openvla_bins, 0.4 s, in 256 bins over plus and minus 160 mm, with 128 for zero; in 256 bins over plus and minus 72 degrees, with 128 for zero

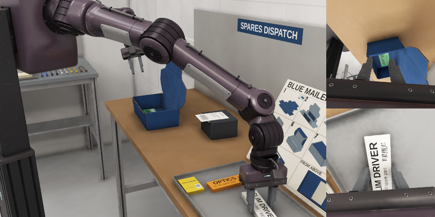R 258 259 955, 3 94 35, -98 9 -15, 45. L -125 -185 1756, 24 97 -11, 97 -24 -1, 34. Base. Camera 1447, -3 -94 -34

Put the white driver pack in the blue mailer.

128 118 124 128 128 128 81 128 128 128 128 128 128 79 128 128 128
